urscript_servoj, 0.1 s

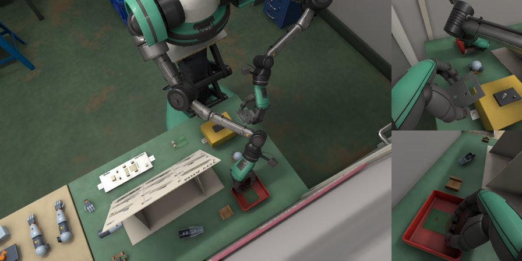R joints 56 -1 -42 50 -16 -89 131, 674 -142 20, 47 1 -88, 0 -100 -1, 27, tips 15 18 124, 15 76 125, 6 44 75, -10 40 66, -22 39 59. L joints 75 53 -93 128 25 -48 107, 438 6 104, 0 -57 -82, -100 1 0, 51, tips 15 -12 125, 24 -78 125, 6 -78 125, -10 -43 56, -22 -42 51. Torso joints 227. Base. Camera 789 -367 1070, -38 15 -91, 49 87 -6
servoj([0.9768, -0.0147, -0.7305, 0.8707, -0.2738, -1.5551, 2.2885]) # right
rq_move(184) # right
set_thumb([0.015, 0.018, 0.124]) # right
set_index([0.015, 0.076, 0.125]) # right
set_middle([0.006, 0.044, 0.075]) # right
set_ring([-0.010, 0.040, 0.066]) # right
set_little([-0.022, 0.039, 0.059]) # right
servoj([1.3166, 0.9305, -1.6306, 2.2295, 0.4394, -0.8296, 1.8672]) # left
rq_move(119) # left
set_thumb([0.015, -0.012, 0.125]) # left
set_index([0.024, -0.078, 0.125]) # left
set_middle([0.006, -0.078, 0.125]) # left
set_ring([-0.010, -0.043, 0.056]) # left
set_little([-0.022, -0.042, 0.051]) # left
set_torso([0.227])
set_base([0.000, 0.000, 0.0000])

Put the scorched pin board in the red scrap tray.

servoj([0.9779, -0.0115, -0.7279, 0.8851, -0.2728, -1.5663, 2.2814]) # right
rq_move(183) # right
set_little([-0.021, 0.039, 0.059]) # right
rq_move(158) # left
set_thumb([0.016, -0.027, 0.122]) # left
set_index([0.023, -0.071, 0.124]) # left
set_middle([0.006, -0.070, 0.124]) # left
set_ring([-0.010, -0.042, 0.056]) # left
set_little([-0.021, -0.042, 0.051]) # left
set_base([0.000, 0.000, 0.0002])
